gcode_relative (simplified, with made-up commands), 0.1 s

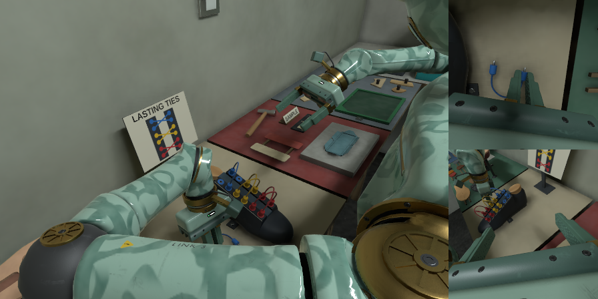R 440 -205 190, 41 75 -52, 87 -49 -2, 110. L 417 140 15, -26 4 -97, 19 98 -1, 9. Base. Camera 127 432 549, 55 -63 -55, -77 -64 -3

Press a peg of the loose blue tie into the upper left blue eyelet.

T2 G91 G1 X0.5 Y0.6 Z6.0 A0.0 B0.0 C1.0 S0.0
